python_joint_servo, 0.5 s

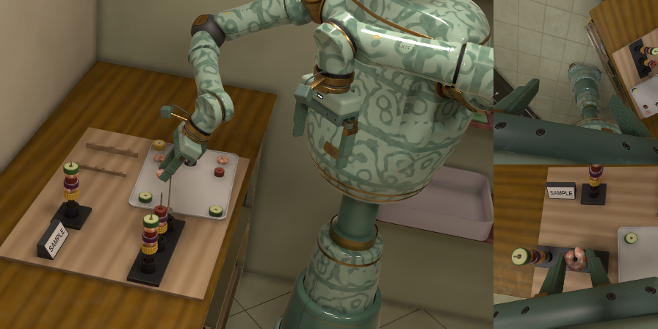R joints 50 47 -82 111 58 -101 -50, 435 -255 228, 43 -25 -87, -48 -87 0, 32. L joints 127 43 -112 104 151 -107 90, 410 211 560, 0 0 -100, 0 -100 0, 110. Torso joints 602. Base. Camera 1271 1033 1254, -54 -64 -54, -80 58 12
right.servo_j([0.876, 0.815, -1.429, 1.940, 1.008, -1.761, -0.874])
right.gripper.move(0.032)
left.servo_j([2.225, 0.750, -1.952, 1.823, 2.632, -1.873, 1.573])
left.gripper.move(0.110)
torso.move(0.602)
base.move(0.000, 0.000, 0.000)

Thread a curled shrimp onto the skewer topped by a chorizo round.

right.servo_j([0.898, 0.701, -1.430, 1.830, 1.005, -1.738, -0.932])
right.gripper.move(0.028)
left.servo_j([2.225, 0.751, -1.951, 1.823, 2.632, -1.873, 1.572])
